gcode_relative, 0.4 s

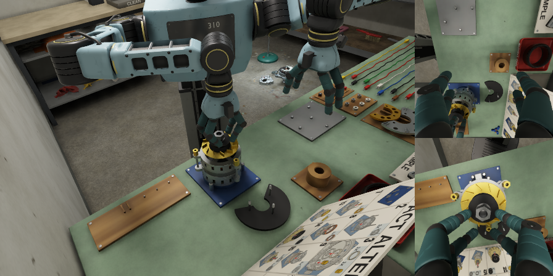R 402 9 170, 0 0 -100, -31 95 0, 38, tips 19 -28 131, 19 26 131, -19 18 128, -19 -18 129. L 379 238 240, 0 0 -100, 87 49 0, 109, tips 19 63 132, 19 -62 132, -19 -63 131, -19 62 131. Base. Camera 917 -51 611, -76 3 -65, 11 99 -9

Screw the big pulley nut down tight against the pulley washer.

T1 G91 G1 X-12.1 Y10.1 Z0.3 A0.0 B0.3 C48.3 S42.5
T1 M100 (thumb) 0.0 2.1 0.4
T1 M100 (middle) 0.0 2.4 0.5
T1 M100 (ring) 0.0 -3.4 -0.3
T2 G91 G1 X0.0 Y0.0 Z0.0 A0.0 B0.0 C0.0 S108.5
